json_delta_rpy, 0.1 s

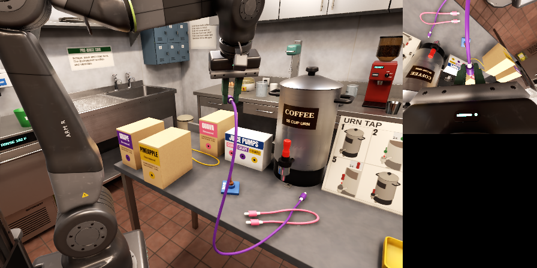R 441 62 1257, 11 37 -92, -96 26 -1, 17. Camera 182 -461 1396, 29 88 -38, 94 -33 -4

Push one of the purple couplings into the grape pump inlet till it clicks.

{"arm": {"position": {"x": -10.0, "y": 4.0, "z": 22.6}, "rotation": {"roll": -0.2, "pitch": -0.2, "yaw": -1.4}, "grip": 0.00}}
